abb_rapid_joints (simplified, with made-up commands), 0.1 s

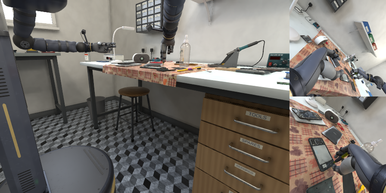R joints 55 43 -75 86 71 -32 -6, 599 -137 817, 11 13 -98, 69 70 17, 23, tips 15 28 124, 24 65 125, 6 66 125, -10 40 66, -22 39 59. L joints -17 27 6 103 121 -36 -4, 470 231 905, 29 -96 0, -96 -29 0, 35, tips 15 -22 124, 24 -72 125, 6 -72 125, -10 -40 66, -22 -39 59. Torso joints 703. Base. Camera -69 -724 856, 63 72 -29, 75 -66 0
T_ROB_R: MoveAbsJ [54.8,43.0,-75.4,86.0,70.8,-31.6,-6.1], v10, fine, tool0;
T_ROB_R: g_MoveTo 22.9;
T_ROB_R: Set_thumb [14.9,27.6,124.4];
T_ROB_R: Set_index [24.0,65.3,125.2];
T_ROB_R: Set_middle [6.4,65.7,124.8];
T_ROB_R: Set_ring [-10.1,40.2,66.2];
T_ROB_R: Set_little [-21.6,38.6,59.3];
T_ROB_L: MoveAbsJ [-16.6,27.4,6.5,103.1,121.0,-35.9,-3.6], v10, fine, tool0;
T_ROB_L: g_MoveTo 34.9;
T_ROB_L: Set_thumb [15.4,-22.1,124.1];
T_ROB_L: Set_index [23.6,-72.0,125.2];
T_ROB_L: Set_middle [6.0,-71.9,125.3];
T_ROB_L: Set_ring [-9.7,-39.9,65.7];
T_ROB_L: Set_little [-21.6,-38.5,59.3];
Set_torso [703.1];
Set_base [0.0,0.0,0.0];

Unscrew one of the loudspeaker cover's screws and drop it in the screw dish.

T_ROB_R: MoveAbsJ [49.1,41.9,-70.6,91.1,43.9,-37.1,24.1], v300, fine, tool0;
T_ROB_R: g_MoveTo 23.2;
T_ROB_R: Set_thumb [15.0,27.5,124.4];
T_ROB_R: Set_index [23.9,65.2,125.2];
T_ROB_R: Set_middle [6.4,65.8,124.7];
T_ROB_R: Set_ring [-10.1,40.2,66.3];
T_ROB_R: Set_little [-21.3,38.3,59.3];
T_ROB_L: MoveAbsJ [-16.4,27.6,6.3,103.1,120.8,-35.6,-3.2], v20, fine, tool0;
T_ROB_L: g_MoveTo 34.6;
T_ROB_L: Set_thumb [15.6,-22.1,124.4];
T_ROB_L: Set_index [23.6,-71.5,125.2];
T_ROB_L: Set_middle [6.0,-72.0,125.3];
T_ROB_L: Set_ring [-9.8,-39.9,65.7];
T_ROB_L: Set_little [-21.4,-39.0,58.7];
Set_torso [701.6];
Set_base [0.1,0.0,0.0];
